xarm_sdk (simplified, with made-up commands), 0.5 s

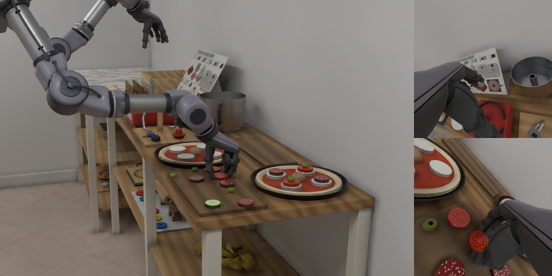R 526 -505 27, 0 0 -100, 100 8 0, 38, tips 15 20 124, 23 73 125, 5 73 125, -11 40 60, -27 38 55. L 650 113 344, 13 -2 -99, -91 -39 -11, 96, tips 15 12 123, 26 -105 124, 5 -106 125, -16 -106 122, -40 -102 103. Base. Camera -282 -1669 512, 53 81 -26, 84 -55 0
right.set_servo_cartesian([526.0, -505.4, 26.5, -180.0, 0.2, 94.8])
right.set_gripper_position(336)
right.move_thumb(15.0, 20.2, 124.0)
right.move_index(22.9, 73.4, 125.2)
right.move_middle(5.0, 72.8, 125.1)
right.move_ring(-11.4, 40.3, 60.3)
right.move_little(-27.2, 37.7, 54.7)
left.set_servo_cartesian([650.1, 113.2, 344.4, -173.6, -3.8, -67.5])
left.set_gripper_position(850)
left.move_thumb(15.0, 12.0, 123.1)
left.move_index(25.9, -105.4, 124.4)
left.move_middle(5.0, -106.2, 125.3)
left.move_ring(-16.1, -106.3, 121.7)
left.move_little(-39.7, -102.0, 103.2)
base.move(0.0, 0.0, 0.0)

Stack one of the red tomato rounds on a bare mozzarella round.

right.set_servo_cartesian([544.1, -463.9, 77.3, -179.9, 0.2, 94.8])
right.set_gripper_position(195)
right.move_thumb(15.4, 26.5, 123.1)
right.move_index(22.9, 69.6, 124.3)
right.move_middle(5.0, 70.2, 124.4)
right.move_ring(-11.4, 40.8, 58.1)
right.move_little(-27.1, 38.2, 53.1)
left.set_servo_cartesian([650.0, 113.4, 344.4, -173.6, -3.8, -67.5])
base.move(0.1, 0.0, 0.0)
